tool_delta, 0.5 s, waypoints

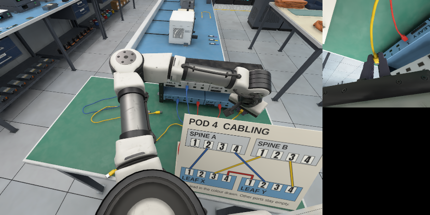R 339 457 364, 32 90 29, -66 0 75, 13. Base. Head -10 50. Camera 595, 0 77 64, 100 0 0

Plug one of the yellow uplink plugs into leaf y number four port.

R468484585468499433487 B500500500
